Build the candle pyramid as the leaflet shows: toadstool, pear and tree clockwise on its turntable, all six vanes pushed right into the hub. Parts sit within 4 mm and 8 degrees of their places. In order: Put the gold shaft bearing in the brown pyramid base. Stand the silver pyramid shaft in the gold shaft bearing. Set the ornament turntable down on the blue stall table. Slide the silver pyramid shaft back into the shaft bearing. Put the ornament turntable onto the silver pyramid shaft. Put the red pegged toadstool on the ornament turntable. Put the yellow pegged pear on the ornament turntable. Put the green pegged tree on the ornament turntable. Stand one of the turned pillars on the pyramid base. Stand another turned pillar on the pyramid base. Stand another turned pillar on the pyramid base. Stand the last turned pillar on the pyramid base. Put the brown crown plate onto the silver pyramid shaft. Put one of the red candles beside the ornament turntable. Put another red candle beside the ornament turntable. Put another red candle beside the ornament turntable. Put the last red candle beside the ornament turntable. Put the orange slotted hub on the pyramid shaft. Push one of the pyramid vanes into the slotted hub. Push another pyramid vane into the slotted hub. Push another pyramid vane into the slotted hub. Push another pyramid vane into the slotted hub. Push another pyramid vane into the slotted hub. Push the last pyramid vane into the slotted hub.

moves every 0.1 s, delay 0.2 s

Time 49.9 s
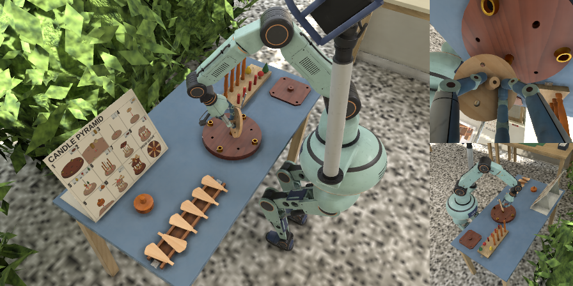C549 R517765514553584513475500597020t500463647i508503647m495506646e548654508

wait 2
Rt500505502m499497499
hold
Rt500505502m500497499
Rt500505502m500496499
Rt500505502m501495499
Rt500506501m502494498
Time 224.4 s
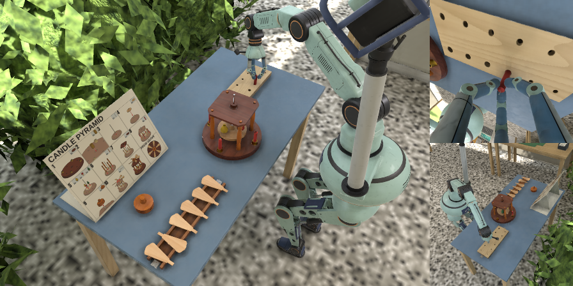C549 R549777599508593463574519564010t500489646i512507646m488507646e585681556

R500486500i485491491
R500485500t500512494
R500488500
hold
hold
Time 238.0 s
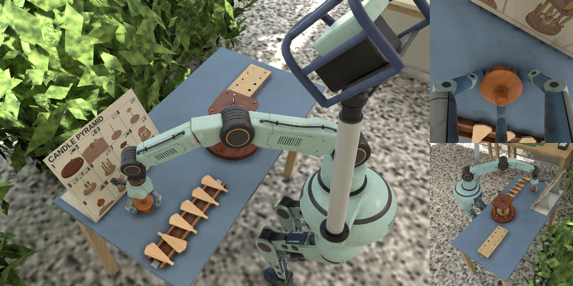C549 R436789428500600500562500579070t500457647i537521647m463522647e517695439

R500500500t500506499i493496499m507496499
R499495500t500507499i493496499m507496499
R499489500t500507499i492496499m508495499
R500486500500500501500t500508499i491495498m509495498
R501486500t500508499i489494498m510494498
R500490500t500509498i488493497m511493497
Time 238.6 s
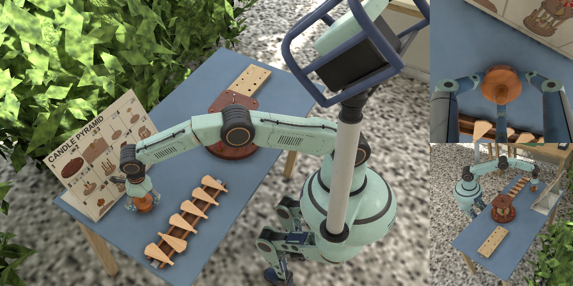C549 R436785428500600500562500579062t500461646i534519646m466519646e517693439

Rt500509498i487492496m513493496
Rt500510498i486492496m514492496
Rt500511497i484491495m515491495
hold
Rt500513497i482490495m517490495
Rt500513497i481490494m518489494
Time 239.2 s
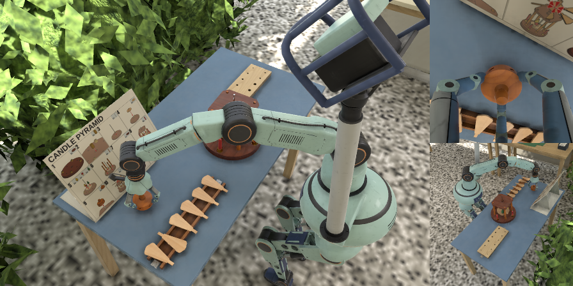C549 R436782428499600500562500579061t500462646i534519647m467520646e518691439

Rt500514496i480489493m519488493
R500498500
R502491502t500516496i478488492m521487493
R506481506500501500500t500517495i477487491m522486491
R515470515500502500500i476486491m524486491
R524464524500503500500t500518495i475486490
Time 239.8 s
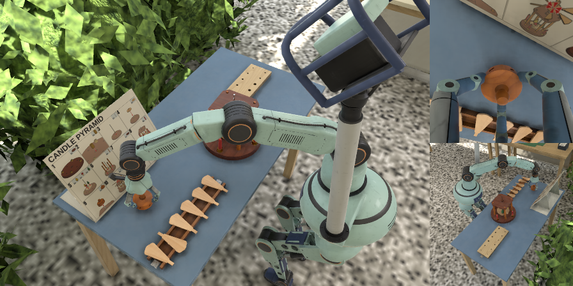C549 R436780429499600500562500579060t500463646i534519647m467520646e519688440

R531461531500503500500t500519494i474485489m526484489
R535462534500504499500i472485489
R537464536500504499500t500520493i471484487m527483488
R538466538500504498500
R538467539500504498500
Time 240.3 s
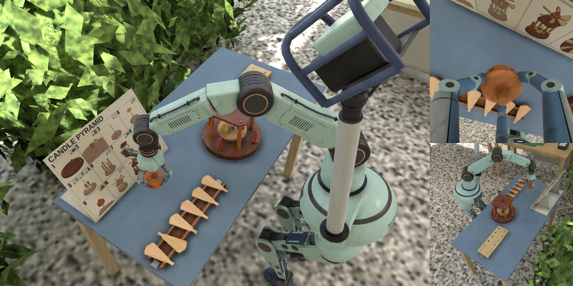C549 R451761444499600500567501575060t500464645i534519647m467520646e534662450

R538468539501505499500
R539470538501505499500
R540471539500504498500
R540471540500504498500
R540472540501505499500
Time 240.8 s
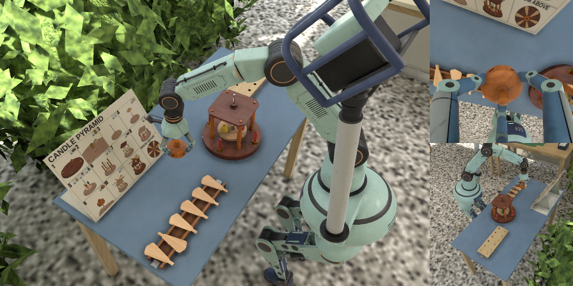C549 R471744465499600501573500569060t500464645i534519647m467520646e553645458

R540473540501505499500
R541474541501504498500
R541476541500504498500
R542477542500505499500
R542479542501505499500
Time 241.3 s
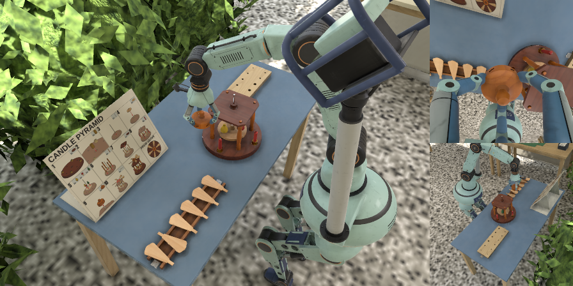C549 R493729488501600501578499563060t500465645i534519647m467520646e571635461

R543482542501505499500
R540488540501504499500
R535495536501504498500
R524504525
R512511514500501499500
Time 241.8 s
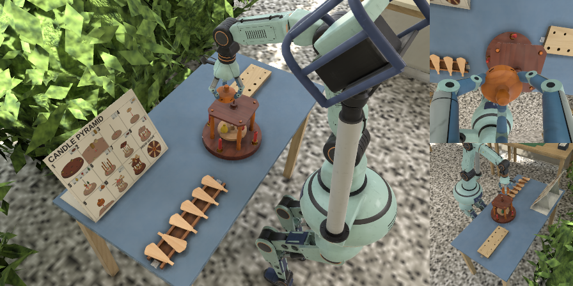C549 R514720510501600501583499556060t500465645i534519647m467520646e581631462

R504511505
R501507502
R501503500
R500501500
hold
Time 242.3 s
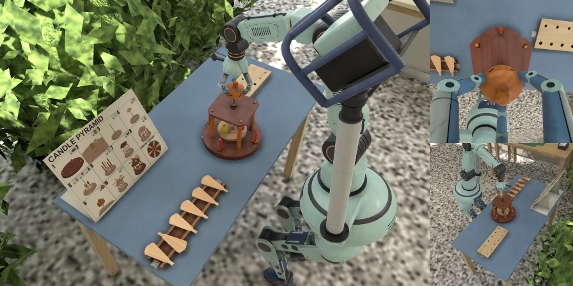C549 R519725515502600501584498554060t500465645i534519647m467520646e581632463

hold
hold
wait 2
R499502500502500499500
R499504500502500498500
R499504500501500498500
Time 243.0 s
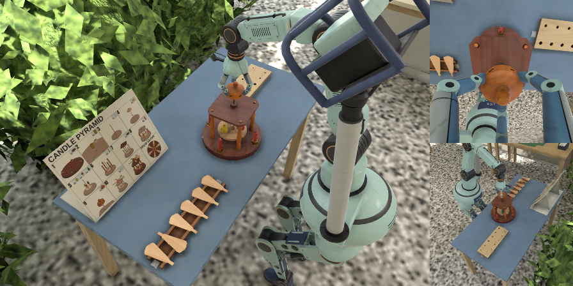C549 R519725515503600502584497554060t500465645i534519647m467520646e581632463

R499505500
R500507500
R500508500
R500508500
R500509500
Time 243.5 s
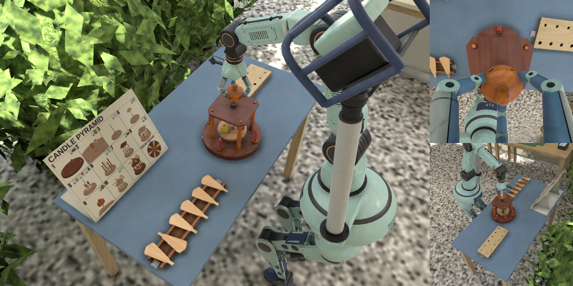C549 R519729515504600503584495554060t500465645i534519647m467520646e579632464

R500509500
R500507500
R500504500
R500502500
hold
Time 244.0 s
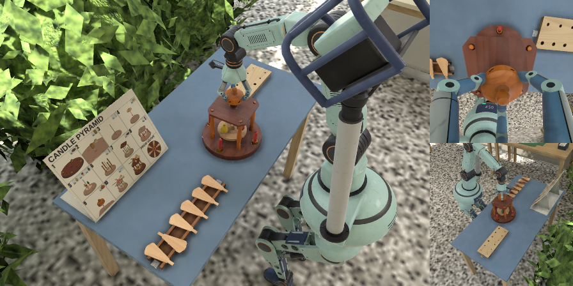C549 R519732515504600503584495554060t500465645i534519647m467520646e578633465

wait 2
Rt500516495i475486490m524484490
Rt500504499i488493496m511492496
Rt500490502i504503500m495501500
Rt500485502i510506500m489505500
Rt500484501i512508500m487507500
Rt500487500i510506500m489506500
Rt500497500i504502500m496502500
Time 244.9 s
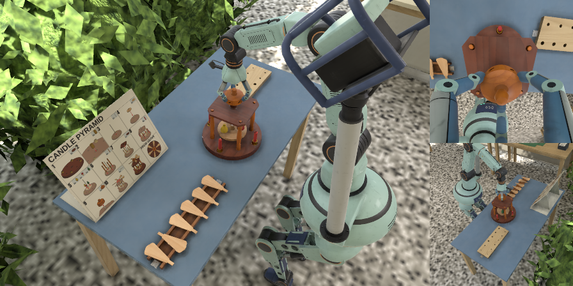C549 R519733515504600503584495554075t500454647i539522647m461522646e578633465

Rt500501500m500500501
Rt500503500i499499500m501499500
hold
Rm501500500
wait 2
R500491500
R500481500
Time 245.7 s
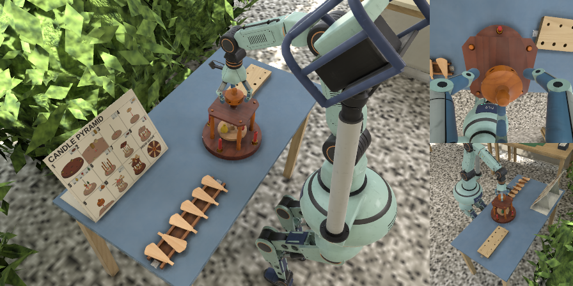C549 R519733515504600503584495554087t500449647i544525647m456526647e578633465

R501474500
R500473497500499500500
R493481483500492500500
R486494467500485501500
R482512457499481501500
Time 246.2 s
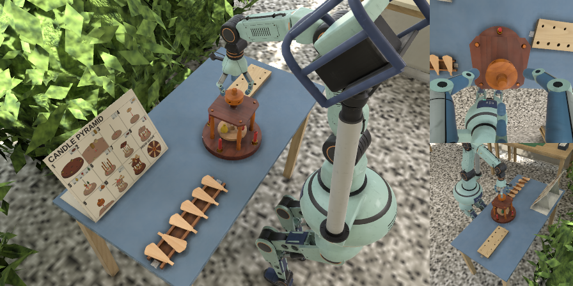C549 R518721512504600503581495558087t500449647i544525647m456526647e582631461

R481527453498479501500
R481536453498479501500
R481540454499479501500
R482542456499480501500
R482544456498480501500
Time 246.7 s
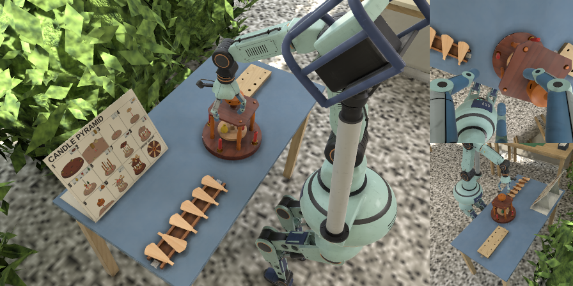C549 R509735488502600503554496584086t500449647i544525647m456526647e579631458

R483546458498481501500
R483547460498482501500
R484549461498483501500
R485550463498483501500
R487549469498486501500
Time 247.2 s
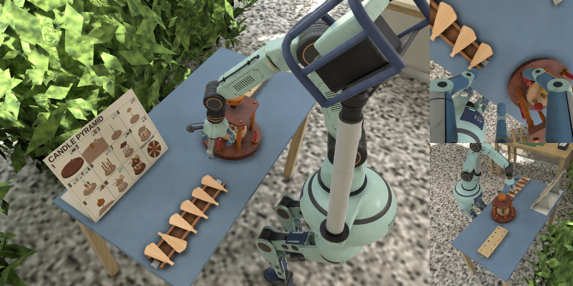C549 R500759465500600502522498598086t500449647i544525647m456526647e564638457

R490545476499489501500
R494536485499493501500
R498525493
R500515498
R500508500500500500500
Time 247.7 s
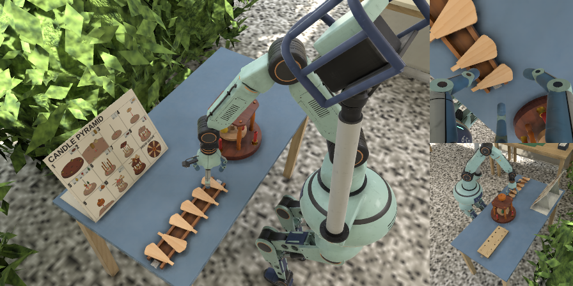C549 R496780454500600500504500600086t500449647i544525647m456526647e548648455

hold
R500501500
hold
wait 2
R500508500t500510500i491495500m509495500
R500516500t500506499i492496499m507496499
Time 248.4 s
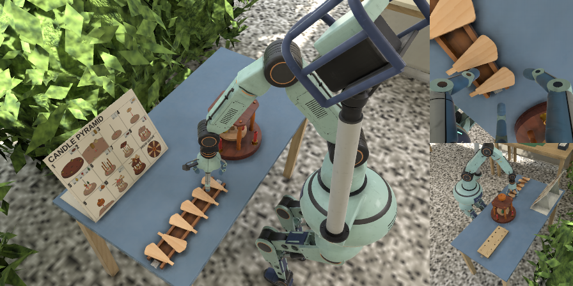C549 R496782454500600500504500600086t500449647i544525647m456526647e547649455

R500516500t500503500i497498500m503498500
R500511500t500502500i498499500m502499500
R501505500t500511499i488493498m512493498
Rt500504500i497498500m503498500
R500500500t500508499i490494498m510494498
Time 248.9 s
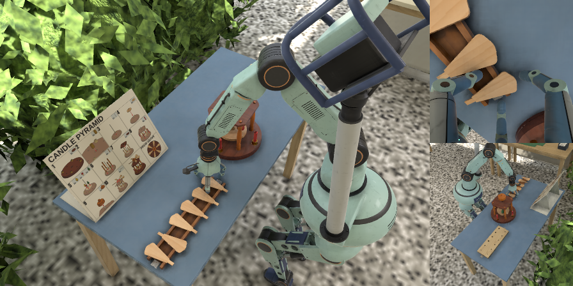C549 R496789454500600500504500600072t500456647i538522647m462522647e543653456

Rt500497501i504502501m496502501
Rt500504501i497498501m503498501
Rt500504501i498499501m503498501
Rt500505500m504498500
Rt500506500i496498500m505497500
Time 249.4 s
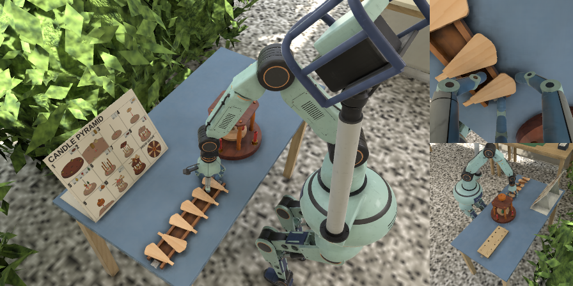C549 R496789454500600500504500600057t500463647i531518647m469518647e543653456

Rt500506500i496498500m504497500
Rt500506500i496498500m504498500
Rt500503500i496498500m502499500
Rt500503499i497498499m504498499
Rt500506497i493495497m508495497
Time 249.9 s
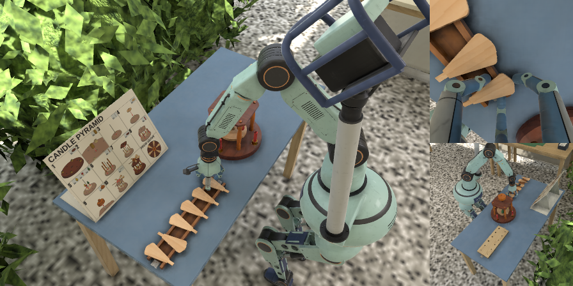C549 R496789454500600500504500600044t500471647i526515647m474515647e543653456

Rt500510496i489493495m513492495
R500499500
R500494500m511493495
R500488500
R500486500i490495497
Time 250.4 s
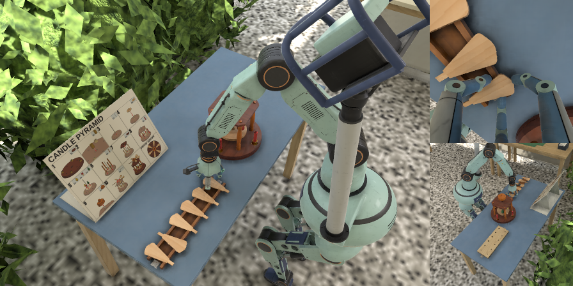C549 R496788454500600500504500600041t500471646i525514646m475515646e543652456

R500487500
R500492500
hold
R500500500
hold
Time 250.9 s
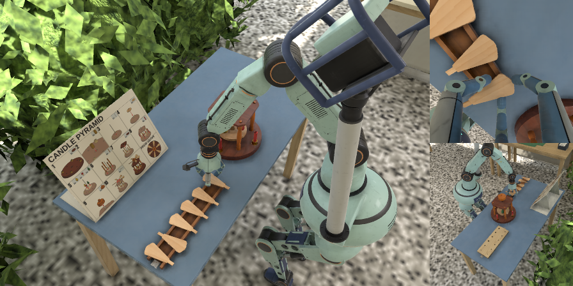C549 R496783454500600500504500600042t500471646i525514646m475515646e547649455

hold
R502491499
R505480499m510492496
R511466501499501500500
R518458504499503500500
R526455511499505501500
R532456519498507501500
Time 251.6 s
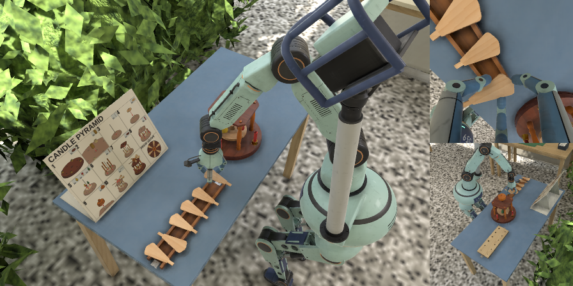C549 R499772454499600499505501600041t500471646i525514646m475514646e558641455

R536460526497510501500
R537464531497513502500
R537469536497514502500
R536472540496516503500
R535475543496518504500
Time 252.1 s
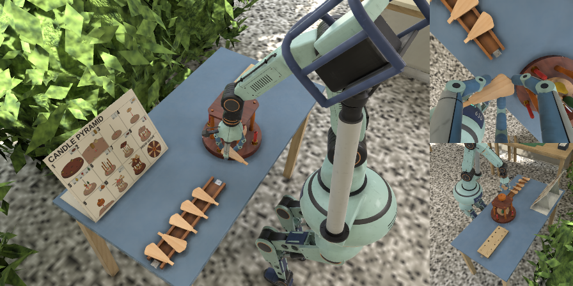C549 R517750467494600495523506597041t500471646i524514646m475514646e586629455

R533478547497520504500
R531481550497522505500
R528484552497523506500
R525486554497525507500
R522489556498526507500
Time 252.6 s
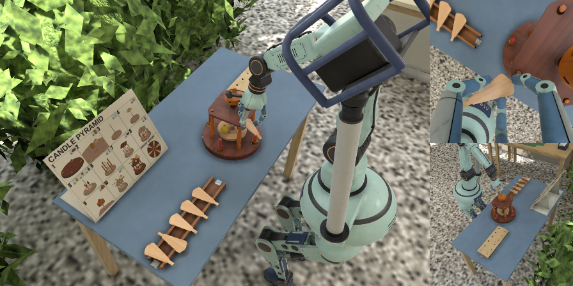C549 R533738492482598491555517582041t500471646i524515646m475514646e597626449

R518492558499528508500
R514495558500529509500
R509497560501530509500
R503500559502531509500
R496503554503530509500
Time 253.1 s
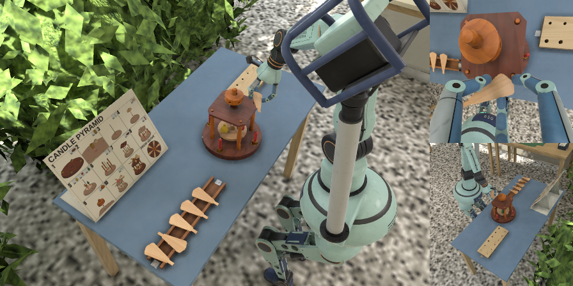C549 R542732522464593500583532545041t500471646i524515646m475514646e592628455

R491505545504527508500
R488506528504519506500
R488505511503511503500
R491503501
R495501497
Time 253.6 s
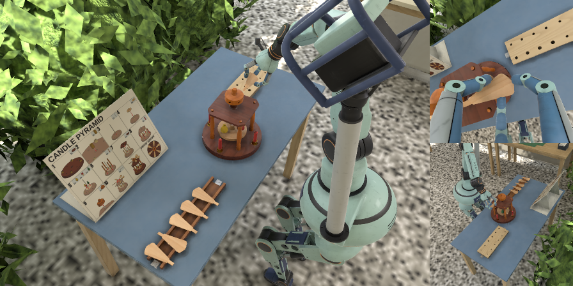C549 R537734545457588521590543507041t500471646i524515646m475514646e588630464

R498500498500500501500
hold
hold
hold
hold
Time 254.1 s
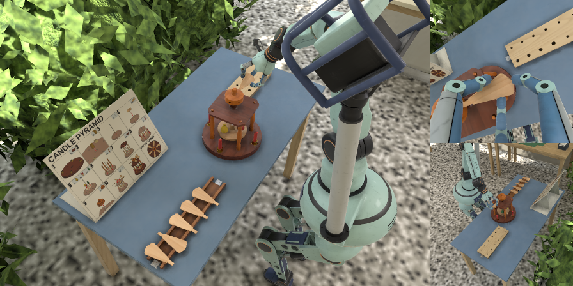C549 R535734544456587523590544506041t500471646i524515646m475514646e588630463

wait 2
R499500498501499500500
R498500497
R497500496
R497500496500500499500
R496500494
R495500492
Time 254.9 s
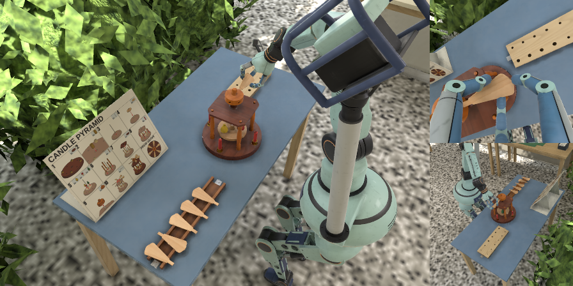C549 R535734543456587523590544507041t500471646i524515646m475514646e589630462

R495500491
R496500491
R497500494
hold
R499500500
